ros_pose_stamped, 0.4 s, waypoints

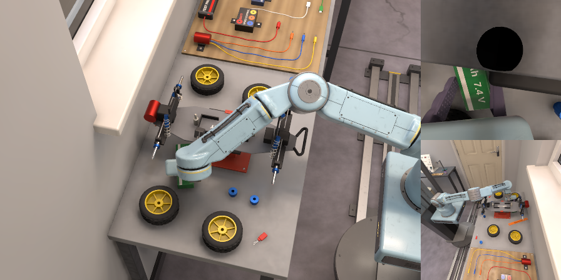R 714 97 30, 14 -43 -89, -95 -31 0, 52. Base. Camera 466 809 1301, 15 -53 -83, -97 -25 -2
pose: {position: {x: 0.7138, y: 0.0967, z: 0.0301}, orientation: {x: 0.787, y: -0.573, z: 0.187, w: 0.135}}
gripper: {position: 0.0521}
base: {forward: 0.0000, left: 0.0000, turn_left: 0.000}

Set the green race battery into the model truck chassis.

pose: {position: {x: 0.7178, y: 0.0981, z: 0.0324}, orientation: {x: 0.787, y: -0.573, z: 0.187, w: 0.135}}
gripper: {position: 0.0360}
base: {forward: 0.0000, left: 0.0001, turn_left: 0.000}
